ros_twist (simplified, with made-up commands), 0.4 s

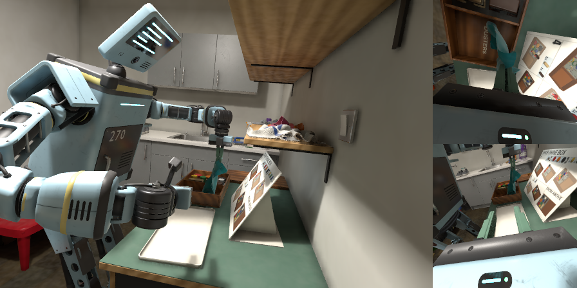R 407 -229 1020, -9 98 -17, 100 9 1, 39. L 443 263 1011, 0 0 -100, 100 0 0, 3. Base. Camera 613 -847 1259, -17 97 -15, 98 18 9

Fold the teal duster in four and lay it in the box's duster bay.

right_twist: {linear: {x: 0.000, y: 0.000, z: 0.000}, angular: {x: 0.00, y: 0.00, z: 0.00}}
right_gripper: {position: 0.039}
left_twist: {linear: {x: -0.048, y: -0.001, z: 0.147}, angular: {x: -0.01, y: 0.02, z: -0.03}}
left_gripper: {position: 0.000}
cmd_vel: {linear: {x: 0.000, y: 0.000}, angular: {z: 0.000}}
